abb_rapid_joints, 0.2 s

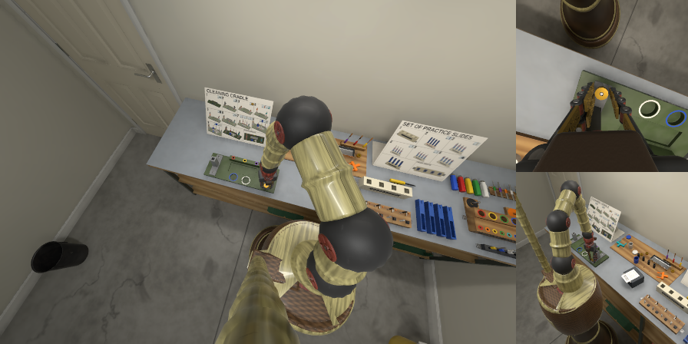R joints -39 21 47 102 2 10 -169, 354 266 49, -1 0 -100, -44 90 0, 32. Torso joints 404. Base. Camera 32 215 1011, 37 12 -92, 31 -95 0
MoveAbsJ [-39.0,21.3,46.6,102.2,2.3,10.0,-169.2], vmax, fine, tool0;
g_MoveTo 31.8;
Set_torso [404.1];
Set_base [0.0,0.0,0.0];

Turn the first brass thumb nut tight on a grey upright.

MoveAbsJ [-39.2,21.5,46.4,102.3,0.5,10.1,-167.5], vmax, fine, tool0;
g_MoveTo 0.0;
Set_base [0.0,-0.1,0.0];
